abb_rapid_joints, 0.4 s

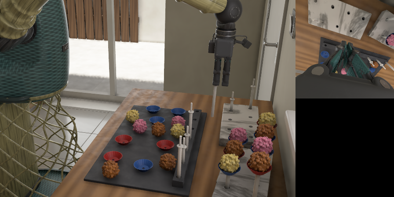R joints 130 26 34 84 -46 -66 32, 852 -230 201, -1 0 -100, -3 -100 0, 5. Torso joints 601. Base. Camera 841 -1387 627, -18 90 -40, 98 20 0
MoveAbsJ [130.0,25.9,33.8,84.3,-46.2,-65.6,31.7], vmax, fine, tool0;
g_MoveTo 4.5;
Set_torso [601.3];
Set_base [0.0,0.0,0.0];

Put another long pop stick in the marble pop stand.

MoveAbsJ [121.6,17.3,37.9,66.5,-43.0,-70.8,28.0], vmax, fine, tool0;
g_MoveTo 0.0;
Set_base [-0.1,0.0,0.0];
